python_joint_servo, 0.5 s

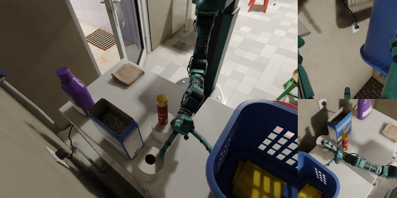R joints -24 71 39 -29 -41 -18, 844 331 177, 82 54 21, -52 52 68, 148, tips 0 -109 135, 94 55 137, -94 54 138. Torso joints 410. Camera 1070 430 782, -43 -44 -79, -63 77 -9
arm.servo_j([-0.424, 1.241, 0.685, -0.515, -0.716, -0.321])
arm.gripper.move(0.148)
arm.move_thumb(0.000, -0.109, 0.135)
arm.move_index(0.094, 0.055, 0.137)
arm.move_middle(-0.094, 0.054, 0.138)
torso.move(0.410)

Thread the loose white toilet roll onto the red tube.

arm.servo_j([-0.451, 1.190, 0.779, -0.518, -0.775, -0.318])
arm.move_thumb(0.000, -0.111, 0.134)
arm.move_index(0.095, 0.054, 0.137)
arm.move_middle(-0.094, 0.055, 0.137)
